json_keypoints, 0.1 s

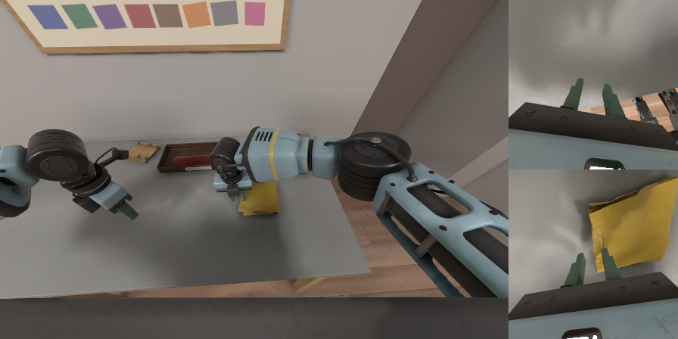R 503 55 34, 1 -8 -100, 4 -100 8, 30. L 400 342 132, 0 0 -100, -46 -89 0, 36. Base. Head 0 49. Camera 184 0 547, 66 0 -75, 0 -100 0
{"right": {"points": [501.9, 64.2, 154.0, 501.7, 79.9, 32.5, 503.5, 30.0, 36.3]}, "left": {"points": [399.9, 341.4, 252.1, 387.1, 316.9, 132.0, 413.0, 366.8, 132.2]}, "base": [0.0, 0.0, 0.000], "head": [-0.001, 0.851]}

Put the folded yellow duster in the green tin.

{"right": {"points": [503.0, 44.1, 176.4, 501.8, 67.3, 56.0, 503.6, 17.2, 56.8]}, "left": {"points": [399.9, 341.5, 252.1, 387.0, 316.9, 132.0, 412.9, 366.9, 132.2]}, "base": [0.0, 0.1, 0.000], "head": [0.000, 0.850]}
